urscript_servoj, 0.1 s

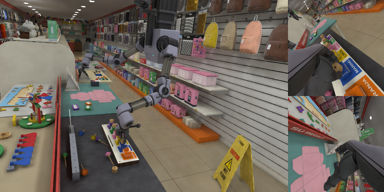R joints 39 38 50 157 69 -154, 542 -698 328, -35 -46 -82, 62 -77 16, 96, tips 15 -12 123, 26 105 124, 5 106 125, -16 106 122, -40 102 103. L joints 13 23 63 58 -89 -111, 387 373 92, 1 1 -100, 10 99 1, 25, tips 16 -27 124, 22 -66 125, 5 -67 124, -12 -43 56, -28 -40 51. Torso joints 696. Base. Camera 735 1450 745, -38 -88 -28, -92 37 8
servoj([0.6883, 0.6580, 0.8645, 2.7480, 1.1973, -2.6802]) # right
rq_move(0) # right
set_thumb([0.015, -0.012, 0.123]) # right
set_index([0.026, 0.105, 0.124]) # right
set_middle([0.005, 0.106, 0.125]) # right
set_ring([-0.016, 0.106, 0.122]) # right
set_little([-0.040, 0.102, 0.103]) # right
servoj([0.2201, 0.4049, 1.1003, 1.0140, -1.5564, -1.9332]) # left
rq_move(189) # left
set_thumb([0.016, -0.027, 0.124]) # left
set_index([0.022, -0.066, 0.125]) # left
set_middle([0.005, -0.067, 0.124]) # left
set_ring([-0.012, -0.043, 0.056]) # left
set_little([-0.028, -0.040, 0.051]) # left
set_torso([0.696])
set_base([0.000, 0.000, 0.0000])

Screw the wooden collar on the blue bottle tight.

servoj([0.6885, 0.6589, 0.8650, 2.7500, 1.1983, -2.6813]) # right
servoj([0.4120, 0.3024, 0.8349, 0.7132, -1.7574, -2.4223]) # left
rq_move(228) # left
set_thumb([0.017, -0.049, 0.117]) # left
set_index([0.021, -0.056, 0.122]) # left
set_middle([0.005, -0.056, 0.121]) # left
set_ring([-0.012, -0.042, 0.056]) # left
set_little([-0.027, -0.040, 0.051]) # left
set_base([0.000, 0.000, -0.0001])
